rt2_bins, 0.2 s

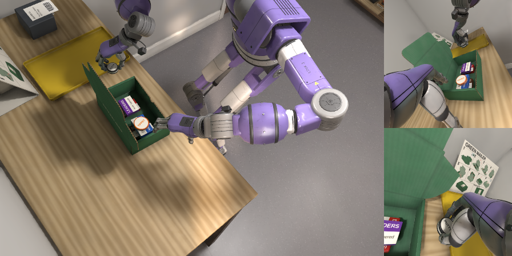R 512 -58 121, -1 0 -100, 94 -33 -1, 35, tips 15 23 124, 21 73 125, 4 72 126, -12 67 121. L 430 291 153, 11 -13 -99, -65 74 -17, 96, tips 15 13 123, 21 -102 125, 4 -107 125, -13 -107 122. Base. Camera 758 765 1201, -32 -39 -87, -88 45 13

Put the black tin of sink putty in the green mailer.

0 127 162 128 128 127 139 202 128 128 128 128 128 128 128 128 128 128 128 128 128 128 128 128 128 128 0 128 128 128 128 128 128 128 128 128 128 128 128 128 128 128
